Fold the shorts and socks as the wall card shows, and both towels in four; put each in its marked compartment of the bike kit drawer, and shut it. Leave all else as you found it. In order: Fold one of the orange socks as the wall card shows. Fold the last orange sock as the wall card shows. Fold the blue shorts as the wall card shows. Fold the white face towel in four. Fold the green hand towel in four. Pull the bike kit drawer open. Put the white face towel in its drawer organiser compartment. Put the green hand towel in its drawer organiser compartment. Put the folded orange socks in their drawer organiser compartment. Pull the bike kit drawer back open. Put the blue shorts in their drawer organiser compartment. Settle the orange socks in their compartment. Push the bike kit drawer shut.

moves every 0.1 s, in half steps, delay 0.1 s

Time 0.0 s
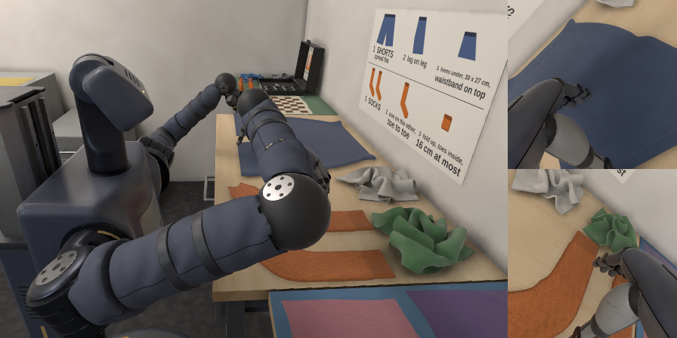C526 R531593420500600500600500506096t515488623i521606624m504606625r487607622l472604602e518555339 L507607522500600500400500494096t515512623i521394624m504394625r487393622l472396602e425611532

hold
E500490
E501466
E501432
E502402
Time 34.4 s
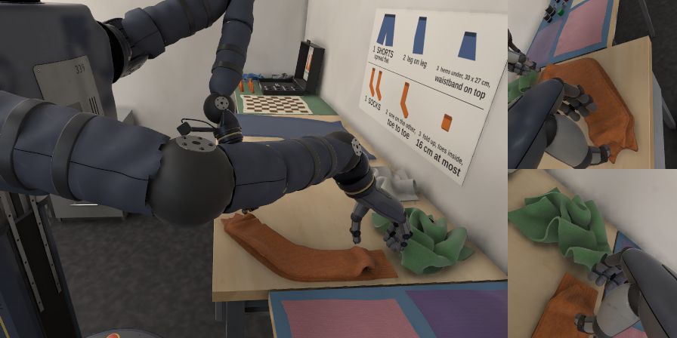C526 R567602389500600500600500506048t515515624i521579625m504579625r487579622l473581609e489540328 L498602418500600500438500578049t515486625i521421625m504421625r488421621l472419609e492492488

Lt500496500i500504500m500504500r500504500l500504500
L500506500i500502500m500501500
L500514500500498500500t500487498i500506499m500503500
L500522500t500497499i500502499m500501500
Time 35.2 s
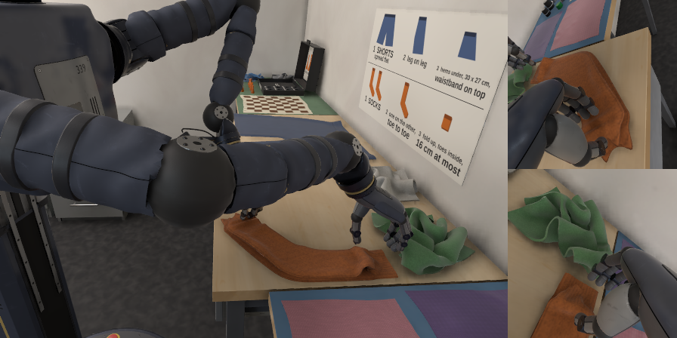C526 R567602389500600500600500506049t515515624i521579625m504579625r487579622l473581609e489540328 L498609418500600500436500577036t515477624i521427625m504425625r488425621l472423609e495501489

L500524500500498500500e518512474
L498518498e520498466
L500512500e516494468
L500506500e510496480
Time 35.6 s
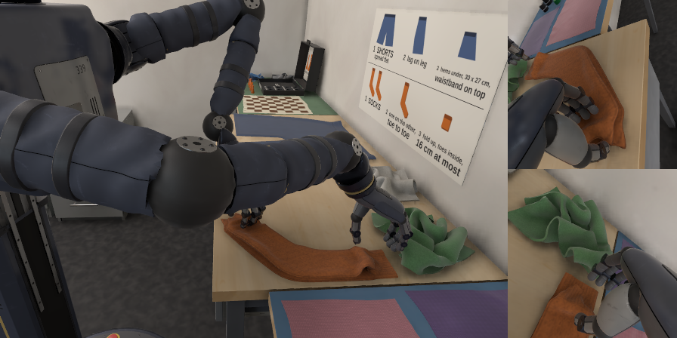C526 R567602389500600500600500506049t515515624i521579625m504579625r487579622l473581609e489540328 L498613418500600500435500576040t515481624i521426626m504425626r488425621l472423609e498502485

Lm500499500
R500500502
Li500499500
Lt500495500i500504500m500504500r500504500l501505500
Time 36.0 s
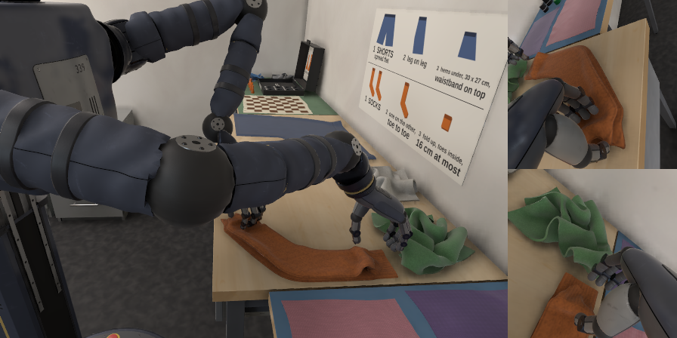C526 R567602389500600500600500506049t515515624i521579625m504579625r487579622l473581609e489540328 L498614418500600499435501576040t515481624i521426626m504426625r488425621l472423609e499501482

L502504498i500505500m500505500l501506500
L502504496t500495500i500505500r500504500l500506500
L502504496t500495500i500506500m500505500r500504500l500505500
L502504498t500496500i500505500m500505500r500504500l500505500e506496484
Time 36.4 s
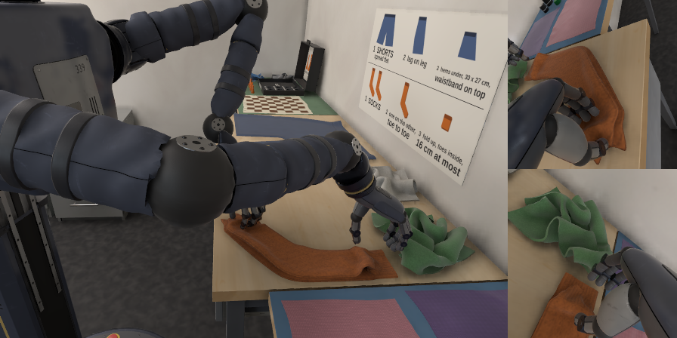C526 R567602389500600500600500506049t515515624i521579625m504579625r487579622l473581609e489540328 L498614418500600499435501576032t515477625i521430625m504430625r488429621l473428609e499501482

L502504498t500495500i500505500m500504500r500504500l500505500e506496486
L502504496t500495500i500506500m500505500r500504500l500505500
L502504496t500495500i500506500m500504500r500504500l500505500
L502504498t500495500i500506500m500504501r500504500l500505500
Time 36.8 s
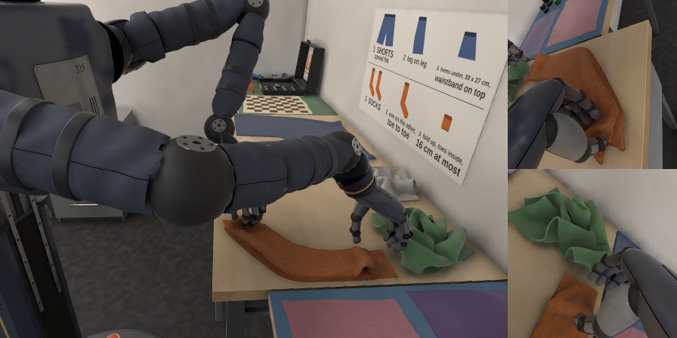C526 R567602389500600500600500506049t515515624i521579625m504579625r487579622l473581609e489540328 L499614417500600499435501576021t515471625i521436626m504435625r488434621l472434609e500501480

L502504498t500495500i500506500m500504501r500504500l500505500
L502504496t499495500i500506500m500505500r500504500l500505500
L502504496t499495500i500507500m500506500r500504500l500505500
L502504498t500494500i500507500m500505500r500504500l500505500
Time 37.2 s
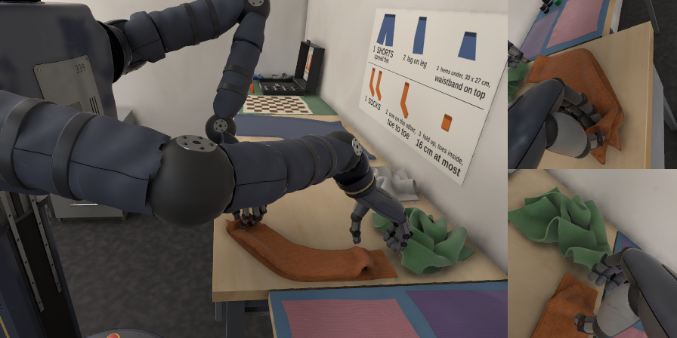C526 R567602389500600500600500506049t515515624i521579625m504579625r487579622l473581609e489540328 L500614416500600499435501576009t515466625i521442626m504441626r488439621l472441609e500500479

L502504498t500494500i500508499m500505500r500504500l500505500
L502504498t500493499i500508498m500506500r500504500l500505500
Lt500492499m500506500r500504500l500505500
L500504500t500495499i500504499m500506500r500504500
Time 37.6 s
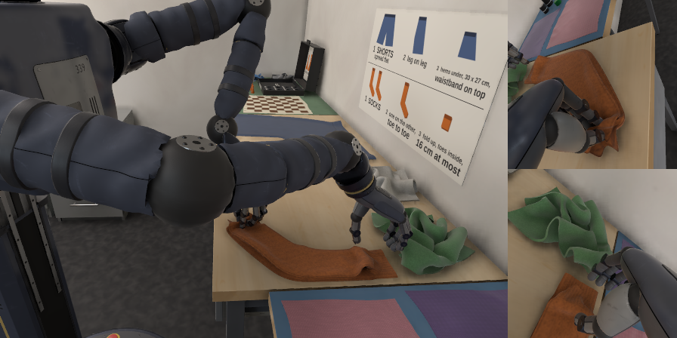C526 R567602389500600500600500506049t515515624i521579625m504579625r487579622l473581609e489540328 L501614415500600499435501576002t515464626i521448626m504446626r488444621l472447609e501500478

Lt501492498i500504499m500502499r500506500
Lt502480493i499510496m500504497r500507500l501501500
Lt503469488i498516494m501507496
Lt504463483i497520491m501509495
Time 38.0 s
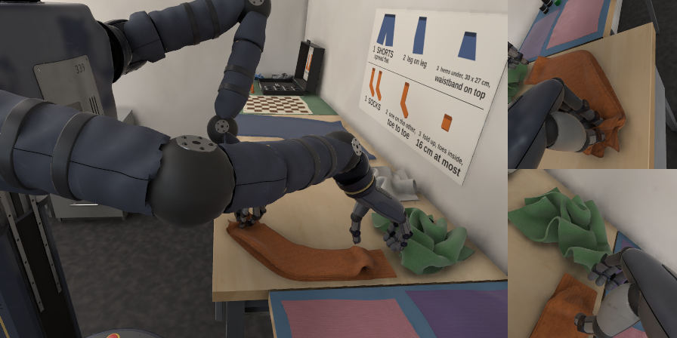C526 R567602389500600500600500506049t515515624i521579625m504579625r487579622l473581609e489540328 L501614415500600500435500576001t515464626i522448626m504448626r488450622l472450609e501500477

hold
hold
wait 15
Re500506498 Le500502496
Re502510498 Le496502498
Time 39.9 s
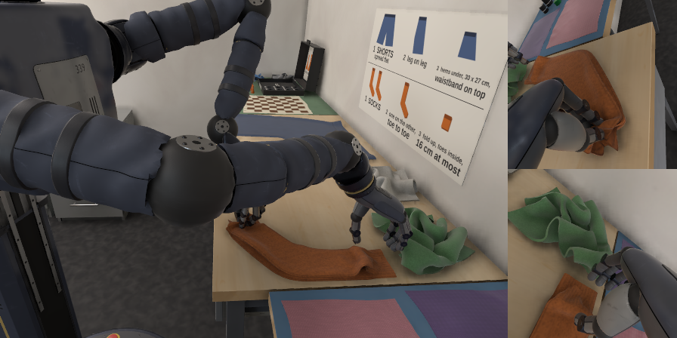C526 R567602389500600500600500506049t515515624i521579625m504579625r487579622l473581609e489540328 L501614415500600500435500576000t515463626i522449626m504448626r488453621l473451609e501500477

R500498500e502510496 Le492502500
Re502512496 L500502500e490502502
Re502514496 Le486502502
Re502516496 Le484502504
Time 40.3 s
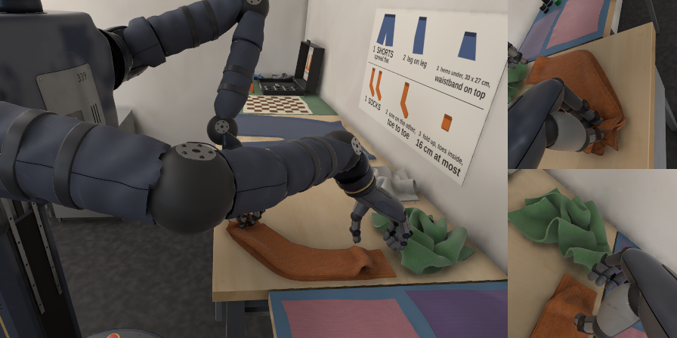C526 R567602389500600500600500506049t515515624i521579625m504579625r487579622l473581609e489542327 L501614415500600500435500576000t515463626i522449626m504448625r488453621l473451609e499500477

Re502516496 Le482500504
Re502516496 Le480502504
Re502518496 Le476502504
Re502520496 Le474502506
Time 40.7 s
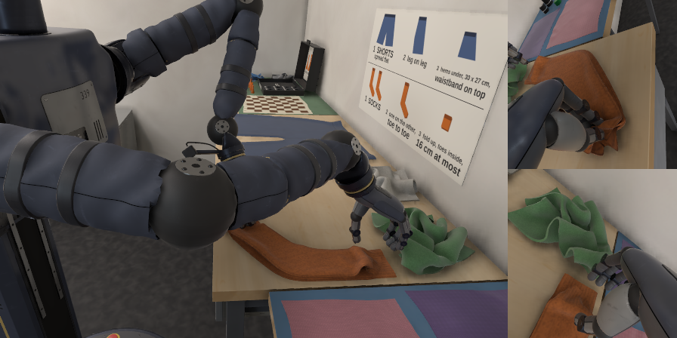C526 R567602389500600500600500506049t515515624i521579625m504579625r487579622l473581609e489546326 L501614415500600500435500576000t515463626i522449626m504448625r488453621l473451609e495500478

Re502520498 Le474504506
Re502518498 Le474504506
Re502518498 Le472506506
Re502518500 Le470506506
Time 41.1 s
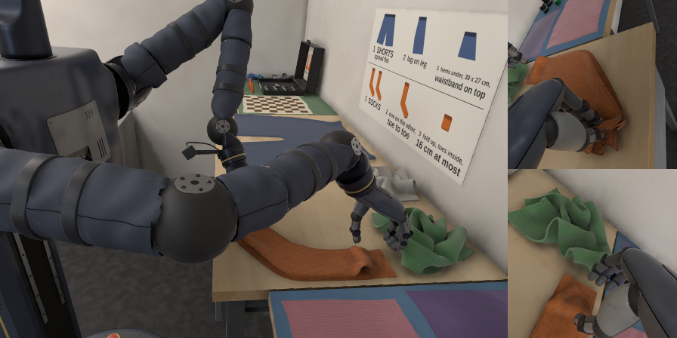C526 R567602389500600500600500506049t515515624i521579625m504579625r487579622l473581609e490550325 L501614415500600500435500576000t515463626i522449626m504448625r488453621l473451609e489500479

R502502500e500520500 L498504500e470506504
Re500516500 Le474506502
Re500512500 Le480506504
Re500508500 Le488508504
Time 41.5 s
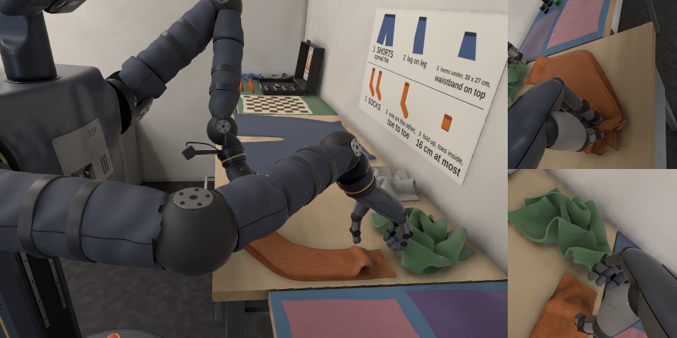C526 R567602389500600500600500506049t515515624i521579625m504579625r487579622l473581609e490554325 L501614415500600500435500576000t515463626i522449626m504448625r488453621l473451609e483501480

R500502500
hold
hold
hold
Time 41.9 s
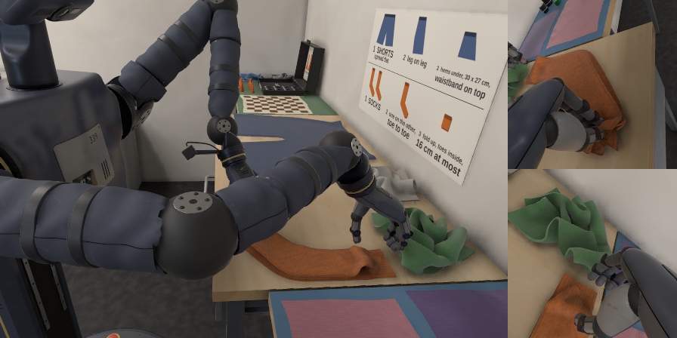C526 R567602389500600500600500506049t515515624i521579625m504579625r487579622l473581609e490555325 L501614415500600500435500576000t515463626i522449626m504448625r488453621l473451609e481501481

hold
R500500500 L500496500
L500488498e486492504
L502476496e478488506
L506468492e474482506
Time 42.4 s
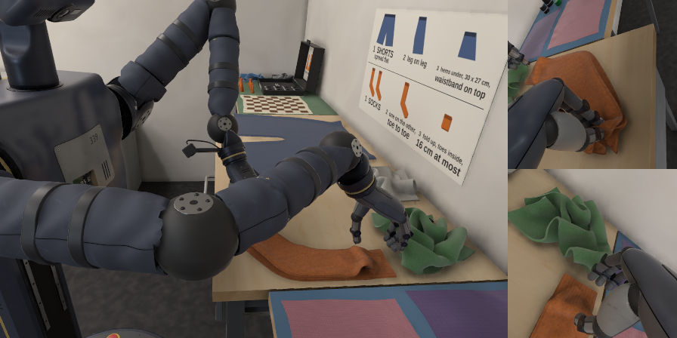C526 R567602389500600500600500506049t515515624i521579625m504579625r487579622l473581609e490555325 L501612415500600500435500576000t515463626i522449626m504448625r488453621l473451609e479500481

L508466488500498500500e476482504
L510468486e480486502
L514468484e486488502
L516470482500498500500e492492500
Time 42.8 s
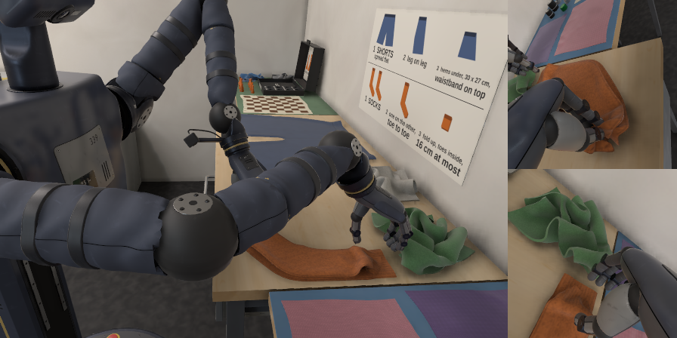C526 R567602389500600500600500506049t515515624i521579625m504579625r487579622l473581609e490555325 L503605412500600500434500575000t515462626i522449626m504448626r488453621l473451609e474497482

L518474480e500498500
L520480478500498500500e506504498
L524484478500496500500e510508498
L526488478500494500500e514510496
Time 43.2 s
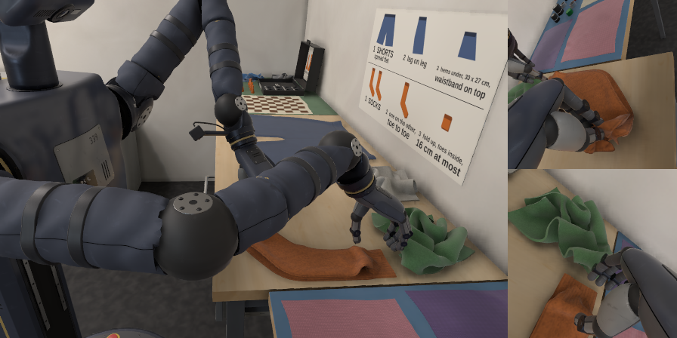C526 R567602389500600500600500506049t515515624i521579625m504579625r487579622l473581609e490555325 L507599407500600500433500574000t515462626i522449626m504448626r488453621l473451609e474496481

L528488478500492500500e518512496
L528492478500492500500e522516496
L528496478500492500500e526520496
L528502478498492500500e530524496
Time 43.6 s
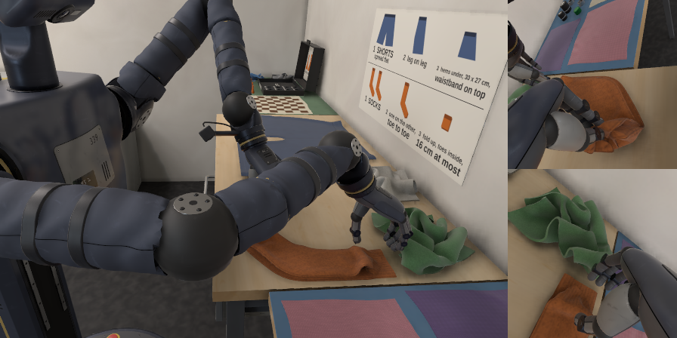C526 R567602389500600500600500506049t515515624i521579625m504579625r487579622l473581609e490555325 L513597403499600500429500570000t515462626i522449626m504448626r488453621l473451609e477498480

L528508478498492498500e534530496
L526516478500492498500e538534494
L524522478500492500500e538538492
L522524480500492500500e538540494
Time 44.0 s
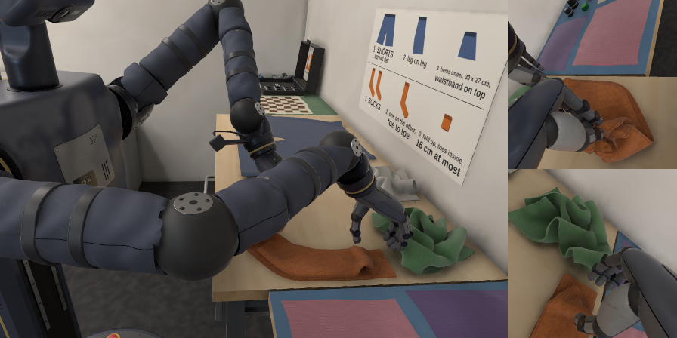C526 R567602389500600500600500506049t515515624i521579625m504579625r487579622l473581609e490555325 L519600398500600500425500566000t515462626i522449626m504448626r488453621l473451609e484504479

L518526484500492500500e534540494
L516526488500492500500e530538496
L512528490498494498500e526536496
L510528492498496498500e522534498
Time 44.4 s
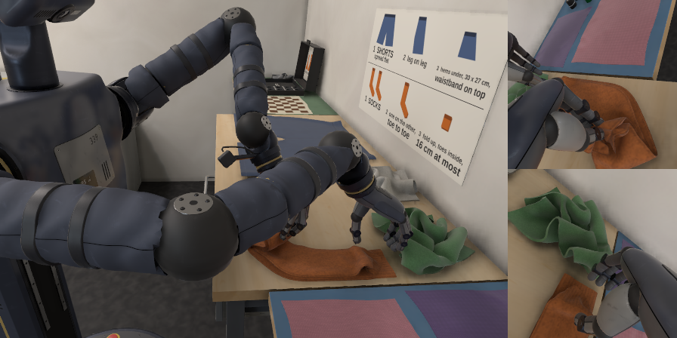C526 R567602389500600500600500506049t515515624i521579625m504579625r487579622l473581609e490555325 L523606394500600500421500561000t515462626i522449626m504448626r488453621l473451609e493514477

L506524496500496500500e516526498
L502516498500496500500e512520498
L500508498e506510500
Le502504500
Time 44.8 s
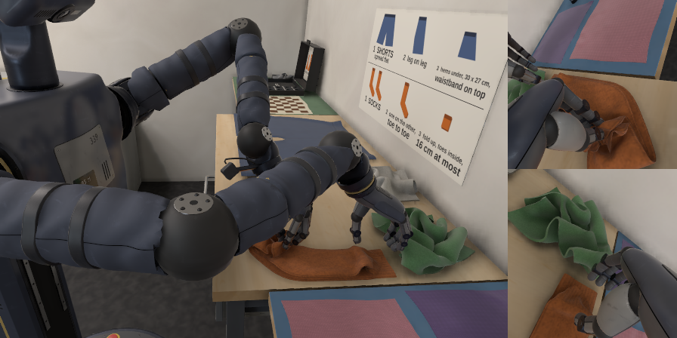C526 R567602389500600500600500506049t515515624i521579625m504579625r487579622l473581609e490555325 L524610393500600500419500559000t515462626i522449626m504448626r488453621l473451609e496518476

hold
hold
L504502498t504469486i498516493m500507496r499498501l499498500
L506504496t502487494i499500499m500496499r499493500l497491501e506510498
L508506494t501509499i501488501m500485500r499481502l499481501e508514500
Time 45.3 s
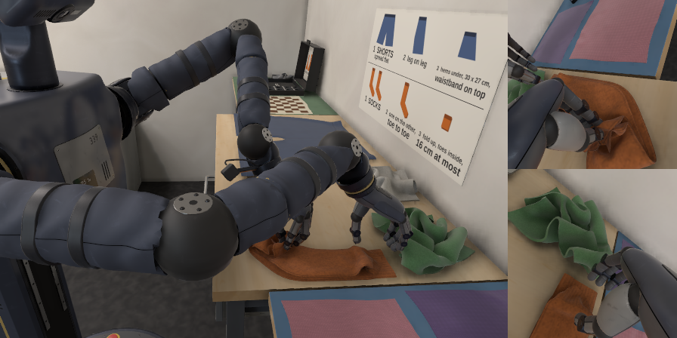C526 R567602389500600500600500506049t515515624i521579625m504579625r487579622l473581609e490555325 L525610393500600499419500559000t513462625i518448626m504448625r487452622l472450609e496519476

L510506494t502517500i502483500r500481500l500480500e508516500
L510504494t501520500i502482499m500486500r501487500l501488499e506514498
L510502494t501516499i501489499m500492500r501492499l501493499e506512498
L510500492t500511499i501496499r500494499l501496500e506512498
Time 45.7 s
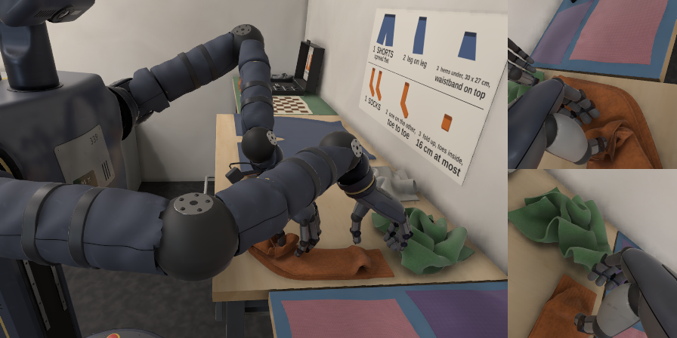C526 R567602389500600500600500506049t515515624i521579625m504579625r487579622l473581609e490555325 L527611392500600499419500559031t515477624i521430626m504431625r487433622l471430609e498522476

L510500492t500507499e506512498
L512502492t500503500r500498500e508516496
L512500490t501500500e508516498
L514500490t500498500e508516498
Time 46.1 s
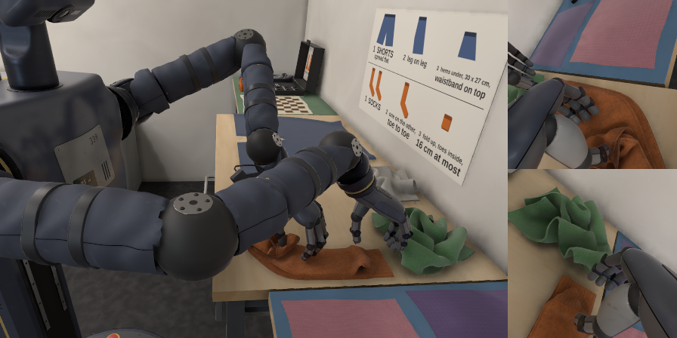C526 R567602389500600500600500506049t515515624i521579625m504579625r487579622l473581609e490555325 L529611390500600500419500559042t515485623i521428625m504429625r487428621l472426610e499524475

L514500492500500500500t500496500e506514500
L512500492t500495501e506514498
L510498492t500495501e506514498
L510490492e502504502
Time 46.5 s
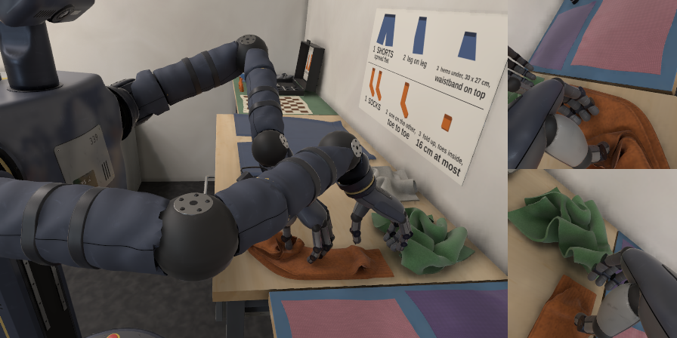C526 R567602389500600500600500506049t515515624i521579625m504579625r487579622l473581609e490555325 L532611388500600500419500559038t515481624i521428625m504429625r488428622l472426610e501527475

L508478494e498496502
L504458498e490482506
L498438502e482468512
L486426508e474460518
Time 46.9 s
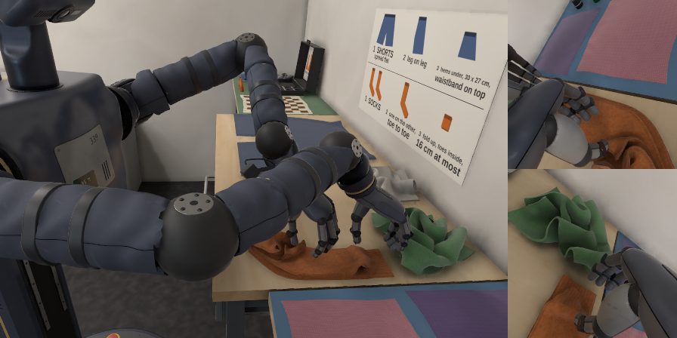C526 R568602389500600500600500506049t515515624i521579625m504579625r487579622l473581609e490555325 L534605387500600500419500559035t516478624i521428625m504429625r488428622l472426610e500527475

L480426512e470462524
L486454510
L494484504
L500500500
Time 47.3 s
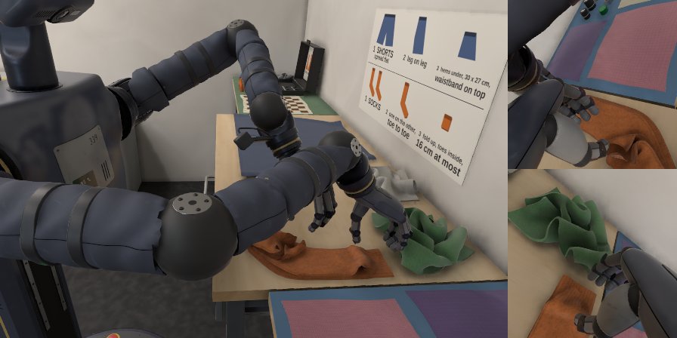C526 R567602389500600500600500506049t515515624i521579625m504579625r487579622l473581609e490555325 L530592389500600499419500559035t516478624i521428625m504428625r488428622l472426610e495519479

hold
hold
hold
L500500502
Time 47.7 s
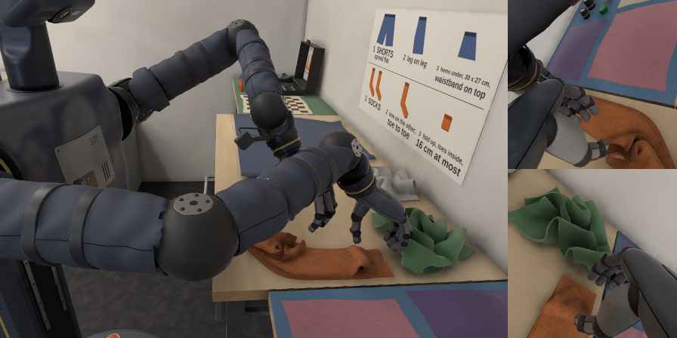C526 R567602389500600500600500506049t515515624i521579625m504579625r487579622l473581609e490555325 L531593389500600500419500559035t516478624i521428625m504428625r488428622l472426610e495519479

L506496508502498498500
L512490522504496496500
L518482540504492494500
L524474556506488492500
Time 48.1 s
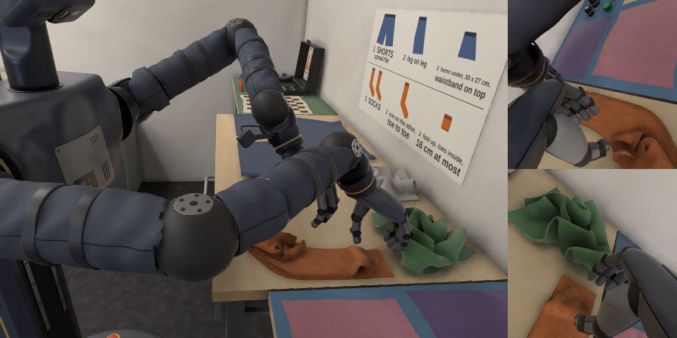C526 R567602389500600500600500506049t515515624i521579625m504579625r487579622l473581609e490555325 L533591392502600501418501557035t516478624i521428625m504428625r488428622l472426610e494519480

L530468572508486490500e466480536
L532462586510482490500e456476544
L530456600510480490500e448482550
L524454612510478490500e442490556
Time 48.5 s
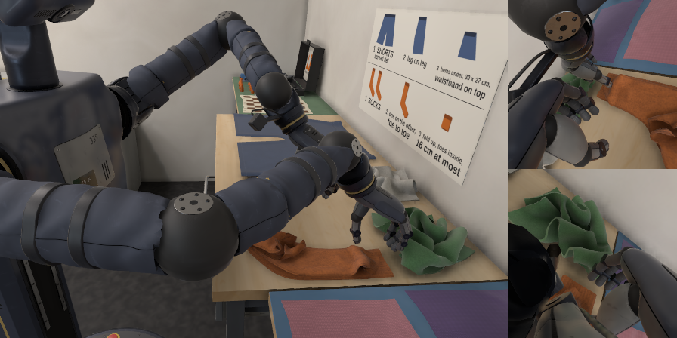C526 R567602389500600500600500506049t515515624i521579625m504579625r487579622l473581609e490555325 L540584409509599508412504547035t516478624i521428625m504428625r488428622l472426610e486515489

L518452620508474490500e436496560
L510452626508474490500e430502562
L500456626506474492500e428512562
L488462622504474496500e428524562
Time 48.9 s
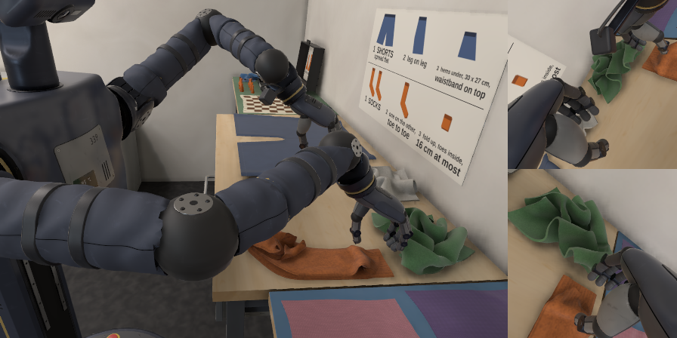C526 R567602389500600500600500506049t515515624i521579625m504579625r487579622l473581609e490555325 L543573436514598515405509530035t515478624i521428625m504428625r488428622l472426610e472514502

L478472616502476498500e428536560
L472482606498478502500e432548556
L466492592496482504500e440558550
L464502576494486504500e448566542
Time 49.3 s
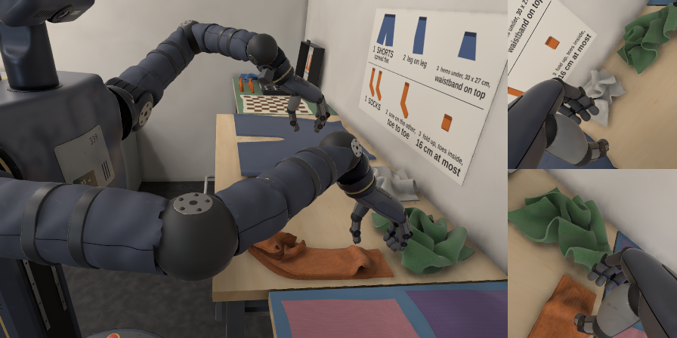C526 R567602389500600500600500506049t515515624i521579625m504579625r487579622l473581609e490555325 L537568463511598515401509512035t515478624i521428625m504428625r488428622l472426610e453526519

L466512558492488506500e460574536
L468518542492492508500e474576526
L472522524492498508500e486576518
L476522508492504508500e496578512
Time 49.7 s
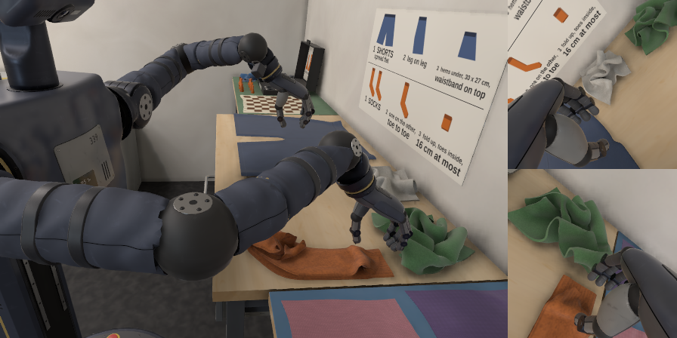C526 R567602389500600500600500506049t515515624i521579625m504579625r487579622l473581609e490555325 L531571472507599510400506506035t515478624i521428625m504428625r488428622l472426610e448540524

L480522496492506506500
L484520486492508506500e514566500
L488516476494512506500e518556496
L492512468496514504500e524548492
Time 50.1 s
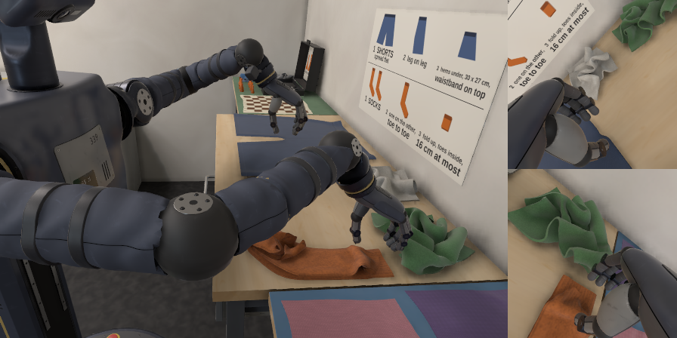C526 R567602389500600500600500506049t515515624i521579625m504579625r487579622l473581609e490555325 L527575470503600503401502511035t515478624i521428625m504428625r488428622l472426610e449557526

L494510468496514504500e528544488
L494506468498514502500e530540486
L494504470498514502500e530534484
L496500472500512502500e526526488
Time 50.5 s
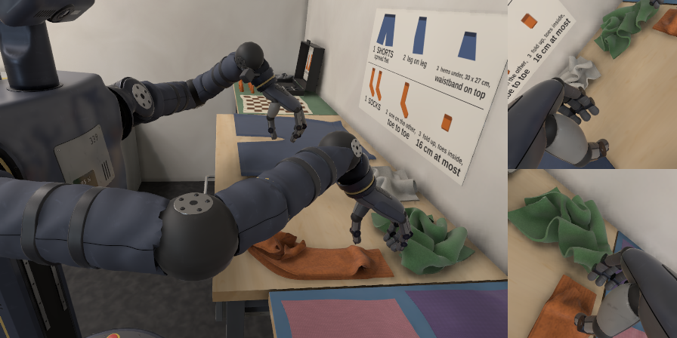C526 R567602389500600500600500506049t515515624i521579625m504579625r487579622l473581609e490555325 L525577463501600500402501522035t515478624i521428625m504428625r488428622l472426610e455567523

L498500478500508500500e522516488
L498500484500506500500
L498500492
L500498496
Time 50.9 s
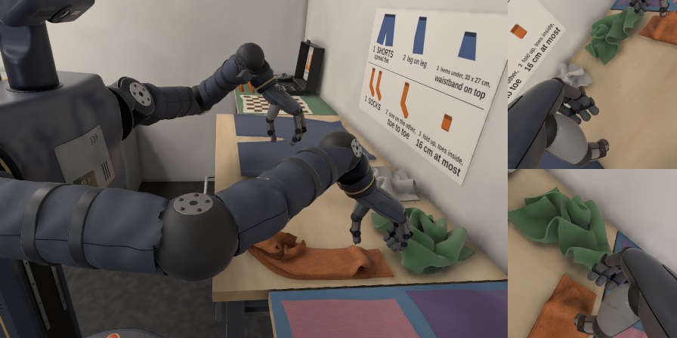C526 R567602389500600500600500506049t515515624i521579625m504579625r487579622l473581609e490555325 L525578459500600500404500528035t515478624i521428625m504428625r488428622l472426610e459571520

hold
hold
hold
R504504500t500509500i500492500m500492500r500491500l500491500
R506508502t500512500i500488500m500489500r500488500l500488500
